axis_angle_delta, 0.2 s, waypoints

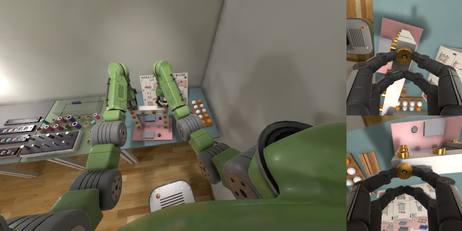R 606 -102 1079, 0 1 -100, 32 95 1, 20, tips 18 -18 146, 18 19 146, -18 6 142, -18 -6 142. L 644 99 1078, 0 0 -100, 100 -3 0, 20, tips 18 18 146, 18 -18 146, -18 -6 141, -18 6 141. Base. Camera 106 -20 1665, 55 -16 -82, -27 -96 0

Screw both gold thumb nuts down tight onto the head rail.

right position: -0.5 -0.7 0.0; rotation: -0.01 0.01 -1.00 30.1; gripper: 0.5; thumb: 0.0 1.5 -0.7; index: 0.0 -2.3 -1.0; middle: 0.0 -0.9 -0.4; ring: 0.0 0.9 -0.4
left position: -0.9 0.3 0.0; rotation: 0.00 0.00 -1.00 30.3; gripper: 0.5; thumb: 0.0 -1.5 -0.6; index: 0.0 2.2 -0.9; middle: 0.0 0.8 -0.4; ring: 0.0 -0.8 -0.4
base: 0.0 0.0 0.0
